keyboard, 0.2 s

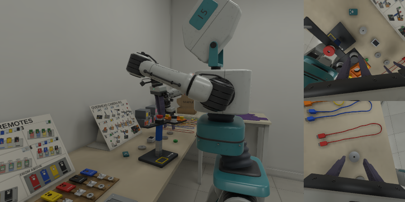R 135 369 1360, 15 98 15, 70 0 -71, 72. L 57 200 1026, 16 99 7, -40 0 92, 30. Base. Camera 429, 0 12 99, 100 0 0

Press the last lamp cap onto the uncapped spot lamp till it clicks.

L> a1 f4 x30
